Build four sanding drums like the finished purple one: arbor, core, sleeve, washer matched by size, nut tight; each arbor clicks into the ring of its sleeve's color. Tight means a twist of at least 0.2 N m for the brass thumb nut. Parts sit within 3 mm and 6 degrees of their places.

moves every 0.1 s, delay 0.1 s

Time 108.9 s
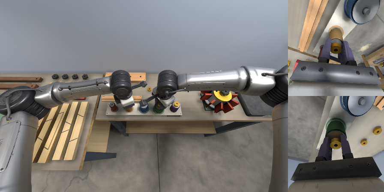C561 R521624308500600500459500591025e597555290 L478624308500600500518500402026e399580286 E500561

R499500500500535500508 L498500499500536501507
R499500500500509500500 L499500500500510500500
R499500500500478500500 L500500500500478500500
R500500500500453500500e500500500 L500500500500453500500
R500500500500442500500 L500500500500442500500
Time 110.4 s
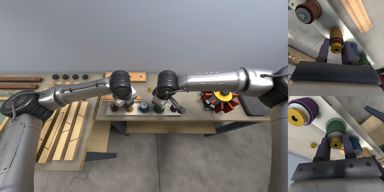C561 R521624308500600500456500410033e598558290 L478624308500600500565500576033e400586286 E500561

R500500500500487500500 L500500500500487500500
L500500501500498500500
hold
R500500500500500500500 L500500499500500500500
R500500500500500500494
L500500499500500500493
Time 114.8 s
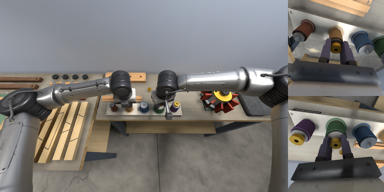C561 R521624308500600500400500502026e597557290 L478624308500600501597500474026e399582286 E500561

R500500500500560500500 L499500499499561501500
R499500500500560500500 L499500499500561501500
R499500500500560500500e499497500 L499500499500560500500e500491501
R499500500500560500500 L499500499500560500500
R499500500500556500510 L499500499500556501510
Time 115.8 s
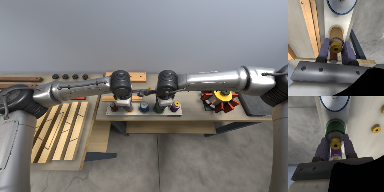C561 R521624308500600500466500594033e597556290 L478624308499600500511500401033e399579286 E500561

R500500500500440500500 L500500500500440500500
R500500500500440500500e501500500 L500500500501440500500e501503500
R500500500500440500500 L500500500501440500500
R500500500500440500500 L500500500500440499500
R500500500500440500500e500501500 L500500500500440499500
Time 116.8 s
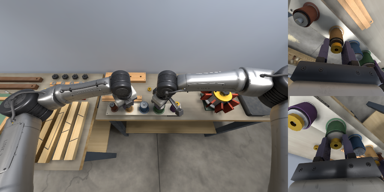C561 R521624308500600500447500415033e598558290 L478624308500600500572500570033e400586286 E500561

R500500500500487500500 L500500500500487500500
R500500500
hold
R500500500500500500500 L499500499500500500500
hold
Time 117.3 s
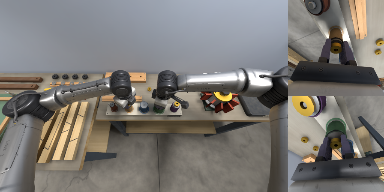C561 R521624308500600500467500406026e598558290 L478624308500600500555500584026e400586285 E500561

L499500499500500500494
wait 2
R500500500500525500500e499496500 L499500499500525500500
R500500500500550500500 L499500499500550500500
R500500500500559500500 L499500499500560501500e498492501
R500500500500560500500 L499500499500561501500
R500500500500560500500e499497500 L499500499500561500500
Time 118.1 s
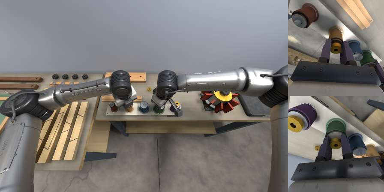C561 R521624308500600500414500449026e597557290 L478624308500600501596500529026e400583286 E500561

R500500500500559500500 L499500499499561501500
R500500500500560500500 L499500499499561501500e499492501
R500500500500560500500 L499500499500561500500
R499500500500560500500 L499500499500561500500
R499500500500560500500e499496500 L499500499500561501500
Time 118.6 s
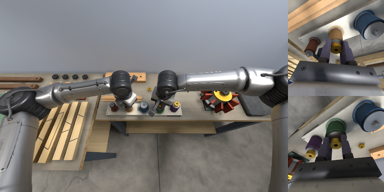C561 R521624308500600500417500555026e597557290 L478625308500600500568500427026e399581286 E500561

R499500500501560500500 L499500499500561501500
R499500500501556500510 L499500499500557501510
R499500500500536500507 L499500499500537500507e498494500
R499500500500509500500 L499500500500511500500
R499500500500477500500 L499500500500479501500
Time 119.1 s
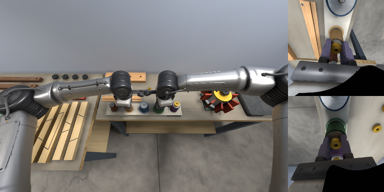C561 R521624308500600500489500599033e597556290 L478625308500600500487500401026e399578286 E500561

R499500500500453500500e500500500 L499500499500453500500
R500500500500442500500 L500500500500442500500
R500500500500441500500 L500500500500440500500
R500500500500440500500e501501500 L500500500500440500500e501503500
R500501500500440500500 L500500500500440500500
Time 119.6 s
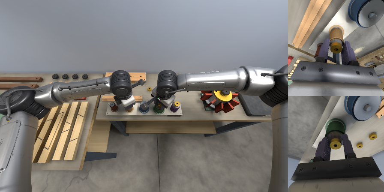C561 R521624308500600500415500552033e597556290 L478624308500600500570500429033e400581286 E500561

R500500500500440500500 L500499501500440500500
R500500500500440500500e500500500 L500500500501440500500
R500500500500440500500 L500501499501440500500
R500500500500440500500 L500500500500441499500e500505499
R500500500500440500500 L500500500500440499500
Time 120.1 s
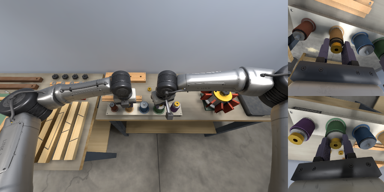C561 R521624308500600500416500446033e597557290 L478624308499600500595500532033e400584286 E500561

R500499500500444500487 L500500500500444500487
R501500500500464500500 L500500500500464500500
R501500500500491500500e499497500 L500500500500490500500
R500500500500522500500 L500500500500522500500
R500500500500547500500 L500500499500548500500
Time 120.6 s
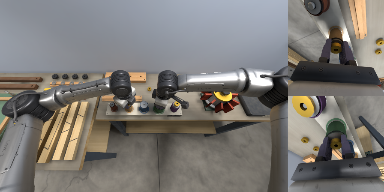C561 R521624308500600500461500408025e598557290 L478624308500600500560500580024e400586286 E500561

R500500500500559500500 L499500499500559500500e499491501
R499500501500561500500 L499500499500561501500
R499500501500560500500e500497500 L499500499500561501500
R500500501500560500500 L499500499500561501500
R500500501500560500500 L499500499499561501500
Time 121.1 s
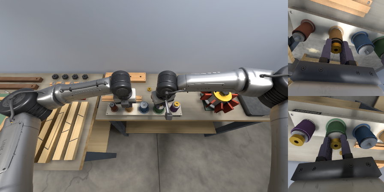C561 R521625308500600500400500491025e597557290 L478625308500600501599500486024e399582286 E500561

R500500501500560500500e499497500 L499500499499561501500
R500500501500560500500 L499500499500561501500
R500500501500560500500 L499500499500561501500e499491501
R500500501500560500500 L498500499500561501500
R500500501500556500510 L498500499500557501510
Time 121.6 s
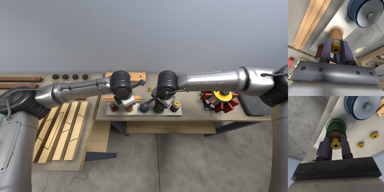C561 R521625308500600500449500586025e597556290 L478625308500600500530500405024e399579286 E500561

R500500501500536500509e499497500 L498500499500537501509
R500500500500510500500 L498500500500511501500
R500500500501478500500 L498500500500479501500
R500500500500453500500 L498500500500454500500
R499500500500442500500 L500500499500442500500e501503500
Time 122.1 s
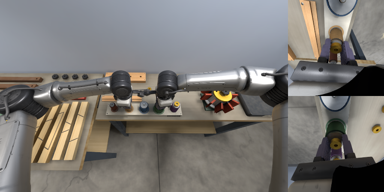C561 R521625308500600500466500594033e597556290 L478625308500600500511500401033e399580286 E500561

R500500500500440500500 L500500500500440500500
R500500500500440500500e500499500 L500500500500440500500
R500500500500440500500 L500501500500440500500
R500500500500440500500 L500500500500440500500
R500501500500440500500 L500500500500440500500e502504500
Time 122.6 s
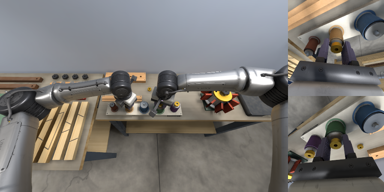C561 R521625308500600500400500499034e598557290 L478625308500600500597500477033e399583286 E500561

R500500500500440500500 L500500500500441500500
R500499500500440500500e499498500 L500500500500441500500
R500500500500440500500 L500500500500440500500
R500500500500444500487 L500500500500444500487
R500500500500464500500 L500500500501464500500
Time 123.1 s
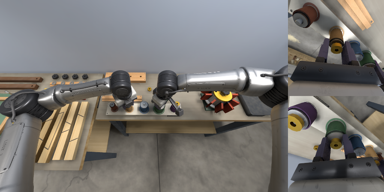C561 R521624308500600500447500415034e598558290 L478624308500600500572500569033e400586285 E500561

R500500500500487500500 L500500500501486500500
hold
R500500500500500500500
hold
L500500499499501500493
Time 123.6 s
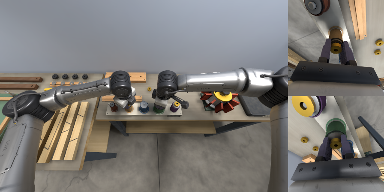C561 R521624308500600500467500406026e598558290 L478625308500600500555500583026e400586285 E500561

R500500500500500500493 L500500499499501500504
R500500500500500500504
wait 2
R500500500500525500500 L500500499500525500500e500494501
R500500500500550500500 L500500499500550500500
R500500500500559500500e499497500 L500500499499560501500
R500500500500559500500 L499500499499560501500
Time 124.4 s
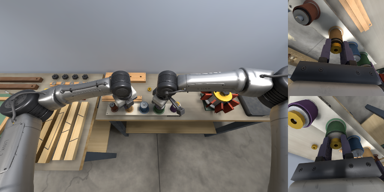C561 R521624308500600500420500440026e598557290 L478625308500600500592500540026e400584286 E500561

R500500500500560500500 L499500499500561500500
R500500500500560500500e499498500 L499500499500561501500e499491501
R500500500500560500500 L499500499500561501500
R500500500500560500500 L499500499499561501500
R500500500500560500500e499497500 L499500499499561501500
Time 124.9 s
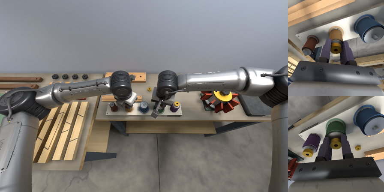C561 R521624308500600500411500545026e597557290 L478625308500600500576500435026e399581286 E500561

R499500500500560500500 L498500499500561501500
R499500500500560500500 L498500499500561500500
R499500500500556500510 L498500499500556501510e500492501
R499500500500536500507 L498500499500536501507
R499500500500510500500 L498500500500511500500
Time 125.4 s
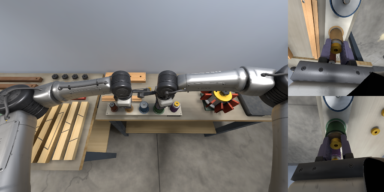C561 R521624308500600500488500599030e597556290 L478625308500600500489500401030e399578287 E500561

R500500500500478500500 L499500500500479500500
R500500500500453500500e500499500 L500500500500454500500
R501500500500442500500 L501500500500443500500
R500500500500440500500 L500500500500440500500
R500501500500439500500e500501500 L500500500500439500500
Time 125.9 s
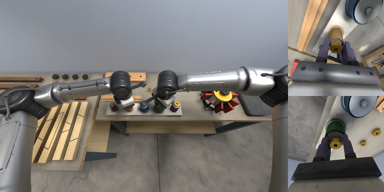C561 R521625308500600500421500561033e597557290 L478625308500600500562500421033e399581286 E500561

R500500500500440500500 L500500500500440500500e501502500
R500500500500440500500 L500500500500440500500
R500500500500440500500 L500500500500441500500
R500500500500440500500 L500500500500440500500
R500500500500441500500e500500500 L500500500501440500500
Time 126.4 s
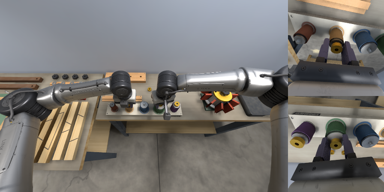C561 R521625308500600500411500455033e598558290 L478625308500600500598500521033e400584286 E500561

R500500500500440500500 L500500500501440500500
R500499500500444500482 L500500500500444500482e499504499
R500500500500465500500 L500500500500465500500
R500500500500487500500 L500500500500487500500
R500500500500497500500
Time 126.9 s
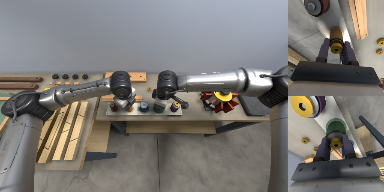C561 R521625308500600500466500406029e598558290 L478625308499600500555500583029e400585286 E500561

hold
L500500499500500500500
hold
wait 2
R500500500500515500500 L499500499500515500500
R500500500500529500500 L499500499500529500500
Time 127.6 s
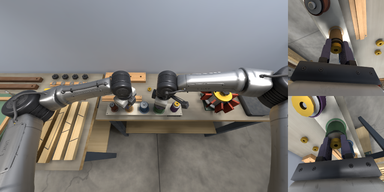C561 R521625308500600500459500409025e598558290 L478625308500600500561500579025e400585286 E500561

R500500500500534500500e499496500 L499500499500535500500
R500500500500534500500 L499500499500535500500
R500500500500533500500 L499500499500534500500
R500500500500531500500 L499500499500532500500
R500500500500530500500 L499500499500531500500
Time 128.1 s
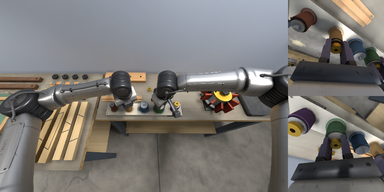C561 R521625308500600500414500449025e597557290 L478625308500600501596500529025e400584286 E500561

R500500500500530500500 L499500499499531500500
R500500500500531500500 L499500499499532500500e499492501
R500500500500530500500 L499500499500532500500
R500500500500530500500 L499500499500531500500
R500500500500530500500e499496500 L499500499500531501500
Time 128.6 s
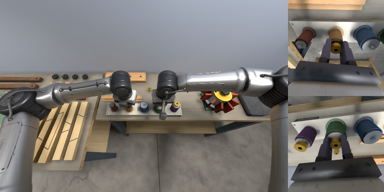C561 R521625308500600500400500504025e598558290 L478625308500600500596500473025e399581286 E500561

R500500500500530500500 L499500499500531501500
R499500500500530500500 L499500499500531501500
R499500500500530500500 L499500499500531501500
R499500500500530500500 L499500499500531501500
R499500500500530500500 L499500499500531501500
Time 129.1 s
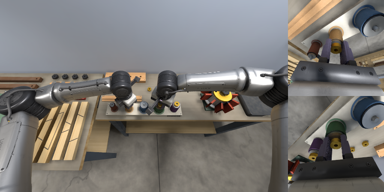C561 R521625308500600500418500557025e597557290 L478625308500600500567500426025e399580286 E500561

R499500500500530500500 L499500499500532500500
R499500500500531500500e499497500 L498500499500532500500
R499500500500531500500 L498500499500531501500
R499500500500531500500 L498500499500531501500
R499500500500529500500 L498500499500530501500
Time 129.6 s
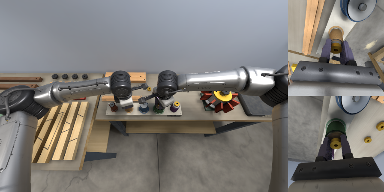C561 R521624308500600500460500592026e597556290 L478625308500600500517500402026e399579286 E500561

R499500500500496500500 L499500500500496500500
L500500500
hold
hold
hold
R500500501500506500500 L500500500500507500500
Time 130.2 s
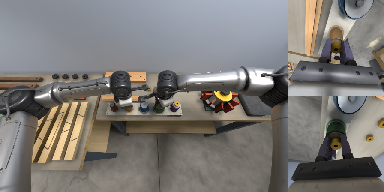C561 R521625308500600500457500590025e597556290 L478625308500600500521500402025e399580286 E500561

R500500501500513500500 L500500500500514500500
R500500501500517500500 L500500500500516500500
R500500500500516500500 L501500500500515500500
R500500500500510500500 L501500500500510500500
hold
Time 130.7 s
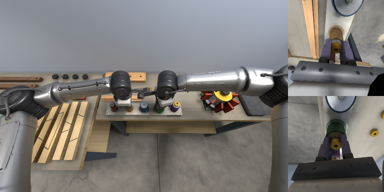C561 R521625308500600500478500598025e597557290 L478625308500600500498500400025e399579286 E500561

hold
L500500500500501500510
L500500500500500500508
hold
hold
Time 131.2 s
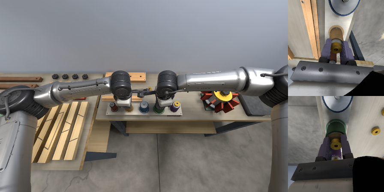C561 R521624308500600500480500598025e597557290 L478625308500600500497500400028e399579286 E500561

L500500500500497500500
L501500500500481500500
L501500500500464500500e500501500
L500500500500457500500
L500499500500455500500
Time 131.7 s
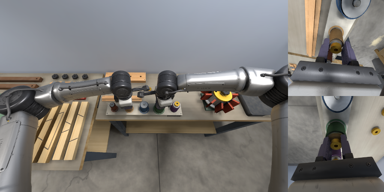C561 R521625308500600500479500598025e597557290 L478625308500600500532500405033e400580286 E500561

L500500500500454500500
L500500500500454499500
L500500500500455499500e501501500
L500500499499458500482
L500499500499473500500
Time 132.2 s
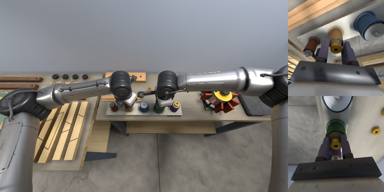C561 R521625308500600500479500598025e597557290 L478625308500600500592500461033e400582286 E500561

L500500500500489500500
hold
hold
hold
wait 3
L500500500500513500500
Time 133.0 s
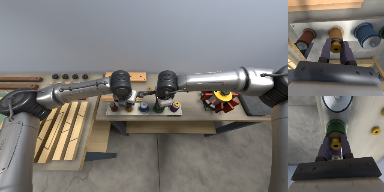C561 R521625308500600500480500598025e597557290 L478624308500600500597500475026e400582286 E500561

L500500500500526500500
L500500500500530500500
L500500500500530500500
L500500500500531500500
L500500500500531500500
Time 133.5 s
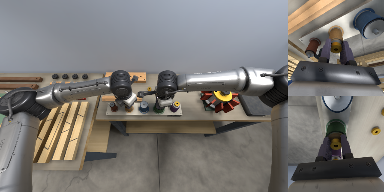C561 R521625308500600500480500598025e597557290 L478624308500600500569500428025e400581286 E500561

L500500500500531500500
L500500500500531500500
L500500500500531500500e500494501
L500500500500530500500
L500500500500492500500
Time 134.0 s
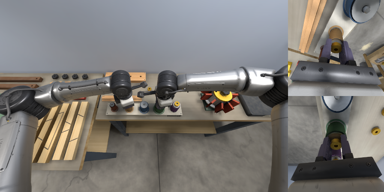C561 R521624308500600500480500598025e597557290 L478624308500600500526500403024e399579286 E500561

hold
hold
hold
hold
R500500500500507500500 L500500500500504500500
R500500500500513500500 L500500500500511500500
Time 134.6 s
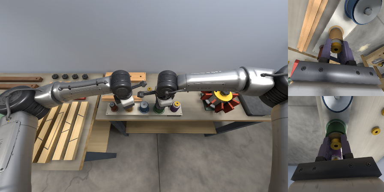C561 R521624308500600500480500598026e597557290 L478624308500600500540500409025e399580286 E500561

R500500500500513500500 L500500500500512500500
R500500500500510500500 L500500500500509500500
R494502496499507500500e484470502 L500500500500508500500
R494502496498507500500e465431499 L500500500500509500500
R499500499500507500500e461426493 L500500500500507500500
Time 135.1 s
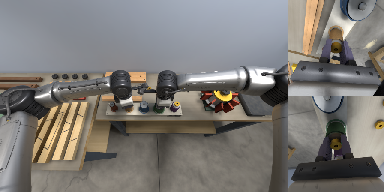C561 R520625308500600500498501600026e591543290 L478625308500600500524500403024e399580286 E500561

R501499500501505501500e478459493
hold
L500500500500500500500
hold
R501499500500500500510 L500500500500500500510
R501499500500500500507 L500500500500500500509
hold
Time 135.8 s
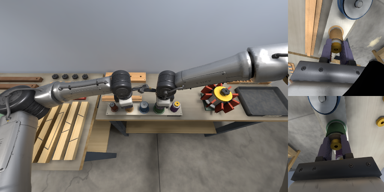C561 R520625308499600499504501600026e585533288 L478624308500600500520500402024e400580286 E500561

hold
hold
R500500500
R500500500500489500500 L500500500500489500500
R500500500500467500500 L500500500500467500500
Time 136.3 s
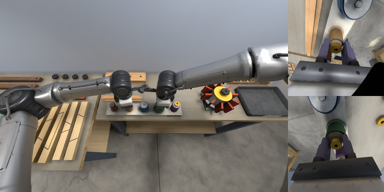C561 R521624308499600500502500600033e586533288 L478624308500600500522500402033e400580286 E500561

R500500500501449500500 L500500500500450500500
R500500500501443500500e505508501 L500500500500443500500
R500500500500442500500 L500500500500442500500
R500500500500443499500 L500500500500443500500
R500501500500454500482 L500500500500453500482
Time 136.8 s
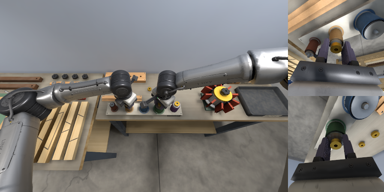C561 R521624308500600500420500559033e589538289 L478624308500600500592500461033e400583286 E500561

R500500500500475500500 L500500499500475500500
R500500500500492500500 L500500499500492500500
L500500500
hold
hold
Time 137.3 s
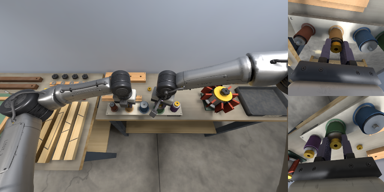C561 R521624308500600500405500530026e590539289 L478624308500600500600500494026e400584286 E500561

hold
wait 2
R499500501500507500500 L500500500500507500500
R499500501500514500500e497496500 L500500500500514500500
R499500500500516501500 L500500500500517500500
R499500500501515501500 L500500500500516500500
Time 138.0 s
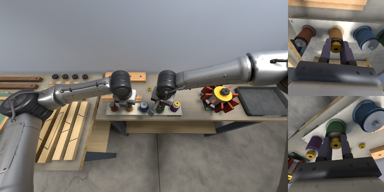C561 R521624308500600500409500542024e589538289 L478624308500600500598500481026e400584286 E500561

R499500500500510500500 L500500500500511500500
hold
hold
R499500500500508500500 L500500500500508500500e501496501
R499500500500515500500 L500500500500514500500
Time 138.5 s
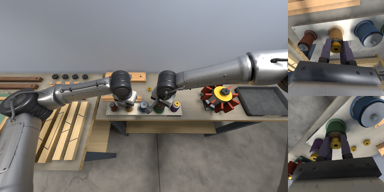C561 R521624308500600500415500552024e589538289 L478624308500600500595500469026e400583286 E500561

R499500500500517500500 L500500500500517500500
R499500500500516500500 L500500500500516500500
R499500500500510500500 L500500500500510500500
hold
hold
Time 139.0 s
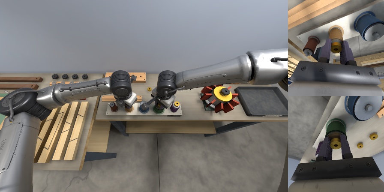C561 R521625308500600500429500570024e589537289 L478624308500600500585500447025e400583286 E500561

R499500500500508500500 L500500500500507500500
R499500500500515500500 L500500500500513500500
R499500500500518500500 L500500500500516500500
R499500500500518500500e497494499 L500500500500515500500
R500500501500512500500 L500500500500510500500
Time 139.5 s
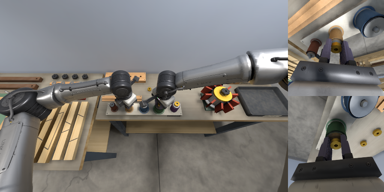C561 R521625308500600500442500582025e588536289 L478624308500600500574500433024e400582286 E500561

R500500501500505500500
hold
hold
L500500500500508500500
L500500500500515500500
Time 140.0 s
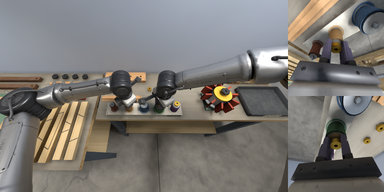C561 R521624308500600500448500586025e587535288 L478624308500600500568500427024e400582286 E500561

L500500500500518500500
L500500500500517500500
L500500500500512500500
hold
hold
